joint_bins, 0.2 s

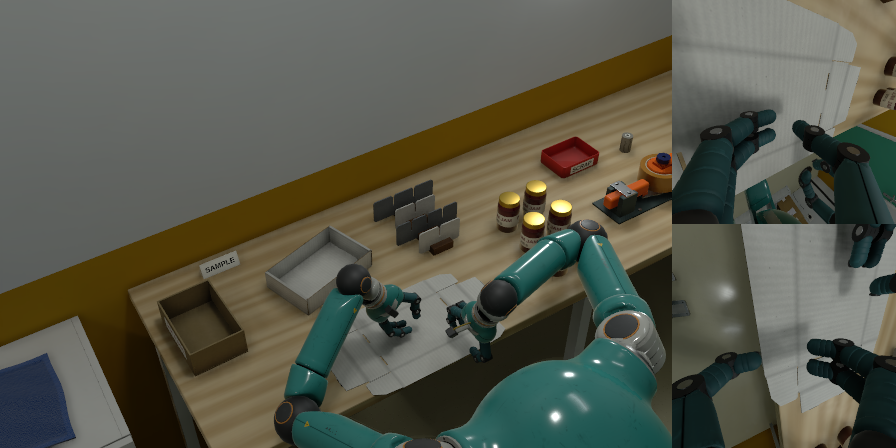R joints 97 58 -58 143 67 -105 105, 410 -118 32, 41 -2 -91, 91 -6 41, 43, tips 0 -31 130, 12 30 131, -12 30 131. L joints 88 36 -36 95 -97 86 -26, 518 -46 46, -4 -57 -82, -4 -82 57, 17, tips 0 18 145, 12 -16 147, -12 -16 147. Torso joints 360. Camera -514 709 1444, 66 -37 -65, -54 -84 -6

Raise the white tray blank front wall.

128 127 127 128 127 128 128 89 128 128 128 128 128 128 128 128 128 128 128 128 127 128 127 127 36 128 128 128 128 128 128 128 128 128 128
